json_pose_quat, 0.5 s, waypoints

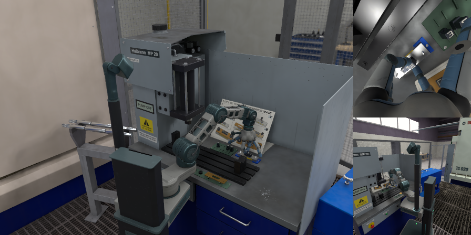R 651 -274 43, -1 1 -100, 97 -23 -1, 10, tips 0 -15 156, 128 0 135, 0 14 157, -98 0 155. Base. Camera -967 -645 1034, 80 43 -42, 46 -89 -4
{"arm": {"position": [0.651, -0.274, 0.043], "rotation": [0.004, -0.785, -0.620, 0.001], "gripper": 0.010, "thumb": [0.000, -0.015, 0.156], "index": [0.128, 0.000, 0.135], "middle": [0.000, 0.014, 0.157], "ring": [-0.098, 0.000, 0.155]}, "base": [0.000, 0.000, 0.000]}

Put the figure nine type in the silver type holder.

{"arm": {"position": [0.652, -0.274, 0.035], "gripper": 0.000, "thumb": [0.000, -0.006, 0.152], "index": [0.128, 0.000, 0.134], "middle": [0.000, -0.002, 0.148], "ring": [-0.097, 0.000, 0.156]}}
